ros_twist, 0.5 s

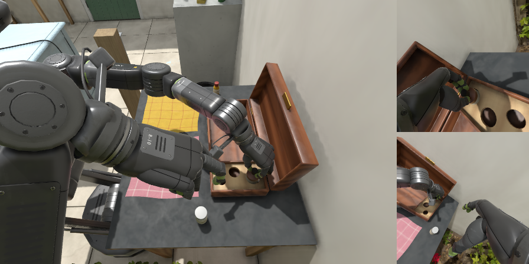R 479 -221 357, 0 0 -100, 100 0 0, 96, tips 15 -12 123, 24 105 124, 6 106 125, -10 40 66, -22 38 60. L 680 -90 82, 7 0 -100, -82 57 -6, 13, tips 15 -30 125, 24 -59 126, 6 -58 125, -10 -43 56, -22 -42 51. Base. Camera 518 -359 670, -2 59 -81, 100 -1 -4

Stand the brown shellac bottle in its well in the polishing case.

right_twist: {linear: {x: 0.000, y: 0.000, z: 0.000}, angular: {x: 0.00, y: 0.00, z: 0.00}}
right_gripper: {position: 0.096}
right_thumb: {thumb_x: 0.000, thumb_y: 0.000, thumb_z: 0.000}
right_index: {index_x: 0.000, index_y: 0.000, index_z: 0.000}
right_middle: {middle_x: 0.000, middle_y: 0.000, middle_z: 0.000}
right_ring: {ring_x: 0.000, ring_y: 0.000, ring_z: 0.000}
right_little: {little_x: 0.000, little_y: 0.000, little_z: 0.000}
left_twist: {linear: {x: 0.000, y: 0.000, z: 0.000}, angular: {x: 0.00, y: 0.00, z: 0.00}}
left_gripper: {position: 0.027}
left_thumb: {thumb_x: -0.001, thumb_y: 0.016, thumb_z: 0.001}
left_index: {index_x: 0.001, index_y: -0.020, index_z: 0.002}
left_middle: {middle_x: 0.000, middle_y: -0.017, middle_z: 0.001}
left_ring: {ring_x: 0.000, ring_y: 0.004, ring_z: 0.005}
left_little: {little_x: 0.000, little_y: 0.000, little_z: 0.000}
cmd_vel: {linear: {x: 0.000, y: 0.000}, angular: {z: 0.000}}
